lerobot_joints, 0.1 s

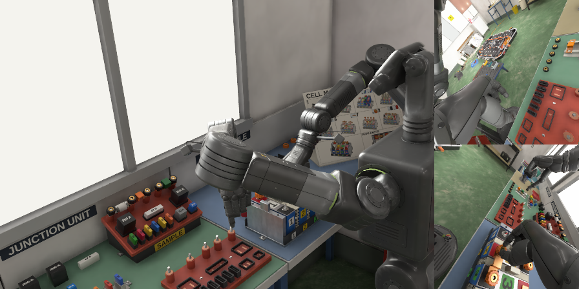R joints 122 25 -118 119 113 -29 -8, 338 33 991, 0 0 -100, 6 100 0, 1, tips 15 35 125, 16 58 125, 6 44 74, -10 41 66, -22 39 60. L joints 138 49 -133 110 123 -112 -167, 327 331 1055, 0 0 -100, 83 -56 0, 20, tips 15 -22 124, 15 -71 126, 7 -43 74, -10 -40 66, -22 -39 59. Torso joints 284. Base. Camera -412 1020 1724, 68 -61 -41, -69 -72 -8
{"right_j1.pos": 122.3, "right_j2.pos": 25.4, "right_j3.pos": -118.3, "right_j4.pos": 118.5, "right_j5.pos": 113.4, "right_j6.pos": -28.6, "right_j7.pos": -7.6, "right_grip.pos": 1, "right_thumb_x.pos": 15.2, "right_thumb_y.pos": 35.2, "right_thumb_z.pos": 124.7, "right_index_x.pos": 15.8, "right_index_y.pos": 57.9, "right_index_z.pos": 125.3, "right_middle_x.pos": 6.3, "right_middle_y.pos": 43.6, "right_middle_z.pos": 74.5, "right_ring_x.pos": -9.7, "right_ring_y.pos": 40.6, "right_ring_z.pos": 66.2, "right_little_x.pos": -21.6, "right_little_y.pos": 39.0, "right_little_z.pos": 59.9, "left_j1.pos": 138.4, "left_j2.pos": 49.4, "left_j3.pos": -133.2, "left_j4.pos": 110.3, "left_j5.pos": 123.0, "left_j6.pos": -112.4, "left_j7.pos": -166.9, "left_grip.pos": 21, "left_thumb_x.pos": 15.2, "left_thumb_y.pos": -22.3, "left_thumb_z.pos": 124.4, "left_index_x.pos": 15.3, "left_index_y.pos": -71.4, "left_index_z.pos": 125.7, "left_middle_x.pos": 6.6, "left_middle_y.pos": -43.5, "left_middle_z.pos": 73.8, "left_ring_x.pos": -10.1, "left_ring_y.pos": -40.4, "left_ring_z.pos": 66.4, "left_little_x.pos": -21.6, "left_little_y.pos": -38.7, "left_little_z.pos": 59.4, "t1.pos": 284.1, "forward.pos": 0.0, "left.pos": 0.0, "turn_left.pos": 0.0}

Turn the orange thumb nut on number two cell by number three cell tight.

{"right_j1.pos": 130.1, "right_j2.pos": 21.1, "right_j3.pos": -126.8, "right_j4.pos": 121.6, "right_j5.pos": 106.2, "right_j6.pos": -20.0, "right_j7.pos": 9.7, "right_grip.pos": 2, "right_thumb_x.pos": 15.3, "right_thumb_y.pos": 35.2, "right_thumb_z.pos": 124.7, "right_index_x.pos": 14.9, "right_index_y.pos": 60.0, "right_index_z.pos": 125.9, "right_middle_x.pos": 6.3, "right_middle_y.pos": 43.5, "right_middle_z.pos": 74.7, "right_ring_x.pos": -9.7, "right_ring_y.pos": 40.6, "right_ring_z.pos": 66.2, "right_little_x.pos": -20.6, "right_little_y.pos": 39.1, "right_little_z.pos": 60.1, "left_j1.pos": 138.5, "left_j2.pos": 49.4, "left_j3.pos": -133.2, "left_j4.pos": 110.3, "left_j5.pos": 123.1, "left_j6.pos": -112.5, "left_j7.pos": -167.0, "left_grip.pos": 21, "left_thumb_x.pos": 15.3, "left_thumb_y.pos": -22.4, "left_thumb_z.pos": 124.5, "left_index_x.pos": 15.3, "left_index_y.pos": -71.8, "left_index_z.pos": 125.8, "left_middle_x.pos": 6.5, "left_middle_y.pos": -43.4, "left_middle_z.pos": 73.9, "left_ring_x.pos": -10.1, "left_ring_y.pos": -40.5, "left_ring_z.pos": 66.4, "left_little_x.pos": -21.1, "left_little_y.pos": -38.8, "left_little_z.pos": 58.8, "t1.pos": 283.6, "forward.pos": -0.1, "left.pos": 0.0, "turn_left.pos": 0.0}
